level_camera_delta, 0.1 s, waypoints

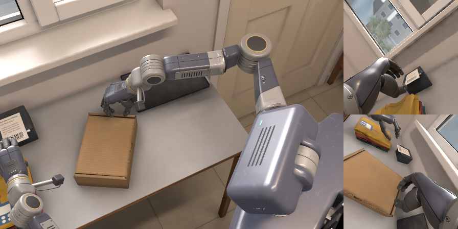R -176 1020 698, -3 100 0, -100 -3 6, 28, tips 15 26 124, 23 68 126, 6 68 125, -10 40 66, -22 39 59. L -476 1017 555, -34 68 65, 33 73 -60, 29, tips 15 -25 124, 21 -69 125, 4 -69 126, -13 -70 122, -28 -72 109. Base. Camera 1142, 0 83 56, 100 0 0

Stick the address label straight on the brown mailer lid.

R499500503500500496502t500498500i500501500m500501500r500500499l501500500 L486514527500499501501t500500500i500500500m500500500r500499500l500500500 B500500500
